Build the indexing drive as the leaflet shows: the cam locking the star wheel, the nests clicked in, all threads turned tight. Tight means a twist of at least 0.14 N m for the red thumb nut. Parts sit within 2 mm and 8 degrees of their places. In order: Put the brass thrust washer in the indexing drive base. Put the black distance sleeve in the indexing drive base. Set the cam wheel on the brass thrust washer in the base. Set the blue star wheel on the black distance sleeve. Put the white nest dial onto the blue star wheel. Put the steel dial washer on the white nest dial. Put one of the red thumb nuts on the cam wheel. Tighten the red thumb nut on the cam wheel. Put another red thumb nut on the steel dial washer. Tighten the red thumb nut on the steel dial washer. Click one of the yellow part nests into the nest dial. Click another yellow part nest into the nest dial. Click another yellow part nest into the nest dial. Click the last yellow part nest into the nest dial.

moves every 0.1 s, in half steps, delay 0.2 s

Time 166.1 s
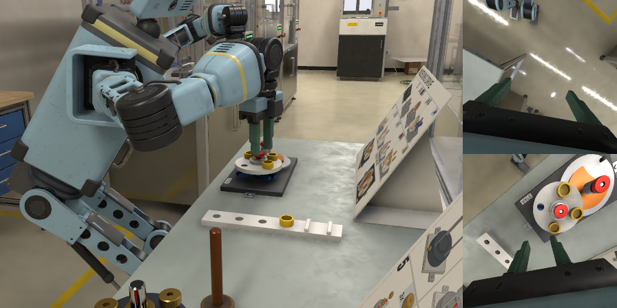C518 R523577489500600501560499580041e468542438 L508560646500600500494500600110e467520710

R523500395499492498500
R525504394498492499500
R524512401498492501500
R519530417
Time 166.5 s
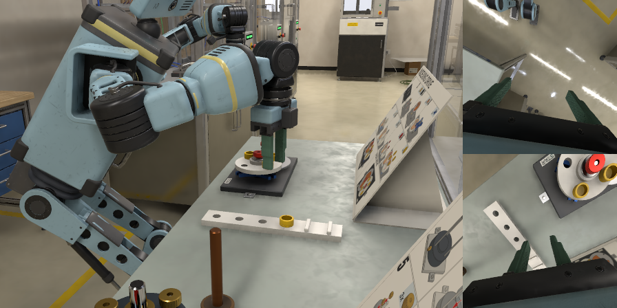C518 R528577466500600501555499583041e460542435 L508560646500600500494500600110e467520710

R514546442500496500500
R509556468
R505554488
R501540498
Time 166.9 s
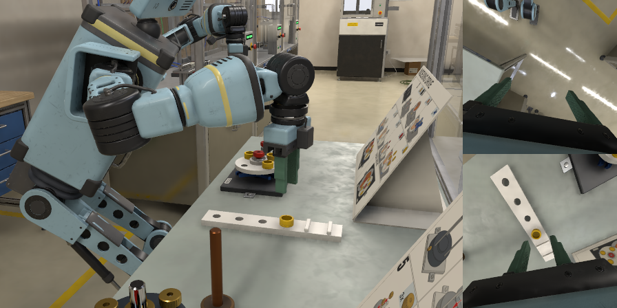C518 R532585447499600501551500586041e457543434 L508560646500600500494500600110e467520710

R500522500e497494497
R500508500
hold
hold
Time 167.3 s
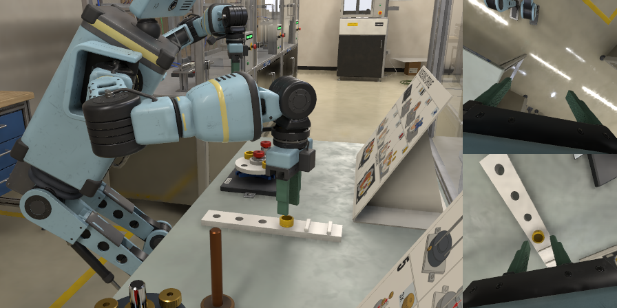C518 R532592446500600500551500586041e456543433 L508560646500600500494500600110e467520710

hold
hold
R498512499
R495522497
R495524497
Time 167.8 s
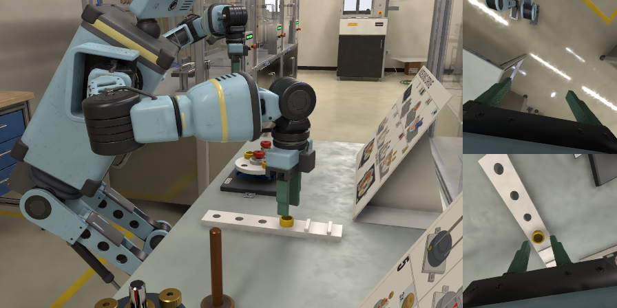C518 R532593446500600500551500586041e456543433 L508560646500600500494500600110e467520710

R498520499
R500518500
R500516500
hold
